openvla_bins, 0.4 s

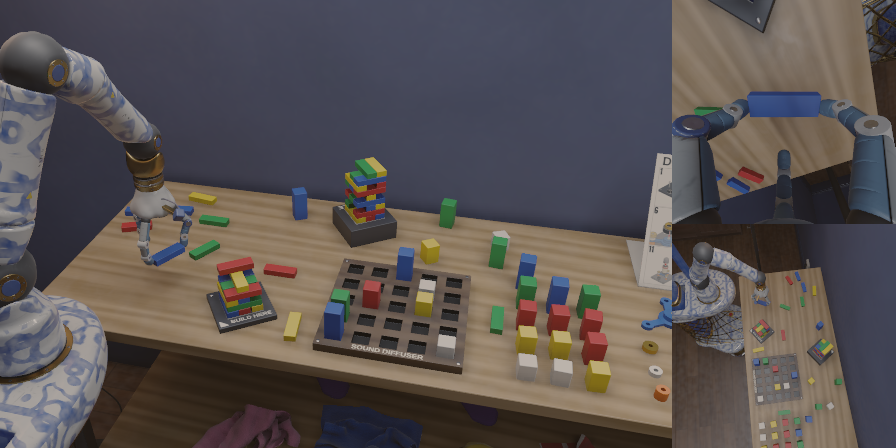R -384 46 1420, -1 84 54, -94 17 -28, 83, tips 0 -50 147, 44 26 147, -41 24 147. Base. Camera 915, 0 -84 -54

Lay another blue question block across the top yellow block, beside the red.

197 125 99 127 169 154 119 128 129 128 126 127 128 129 128 128 128 128 128
